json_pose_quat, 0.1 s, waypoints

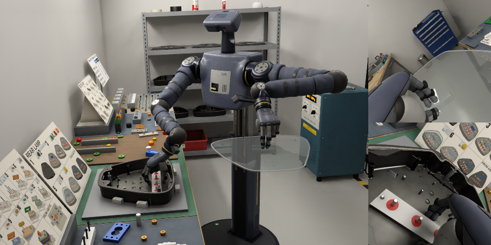R 595 17 30, 0 0 -100, 75 -66 0, 47, tips 15 16 124, 24 77 125, 6 78 125, -10 41 59, -22 40 53. L 429 446 247, 13 14 -98, -68 -71 -19, 7, tips 16 -36 124, 24 -58 125, 7 -57 126, -10 -43 56, -22 -42 51. Base. Camera 1560 1123 734, -69 -66 -29, -68 73 -4
{"right": {"position": [0.595, 0.017, 0.030], "rotation": [0.001, -0.912, -0.411, -0.002], "gripper": 0.047, "thumb": [0.015, 0.016, 0.124], "index": [0.024, 0.077, 0.125], "middle": [0.006, 0.078, 0.125], "ring": [-0.010, 0.041, 0.059], "little": [-0.022, 0.040, 0.053]}, "left": {"position": [0.429, 0.446, 0.247], "rotation": [0.087, -0.923, 0.373, -0.034], "gripper": 0.007, "thumb": [0.016, -0.036, 0.124], "index": [0.024, -0.058, 0.125], "middle": [0.007, -0.057, 0.126], "ring": [-0.010, -0.043, 0.056], "little": [-0.022, -0.042, 0.051]}, "base": [0.000, 0.000, 0.000]}

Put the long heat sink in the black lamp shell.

{"right": {"position": [0.595, 0.017, 0.031], "rotation": [-0.002, -0.913, -0.407, -0.001], "gripper": 0.048, "thumb": [0.015, 0.015, 0.124], "index": [0.024, 0.079, 0.126], "middle": [0.006, 0.080, 0.125], "ring": [-0.010, 0.041, 0.061], "little": [-0.021, 0.039, 0.058]}, "left": {"position": [0.429, 0.446, 0.249], "rotation": [0.088, -0.923, 0.373, -0.035], "gripper": 0.000, "thumb": [0.018, -0.055, 0.117], "index": [0.022, -0.049, 0.122], "middle": [0.006, -0.047, 0.121], "ring": [-0.010, -0.043, 0.055], "little": [-0.021, -0.041, 0.052]}}
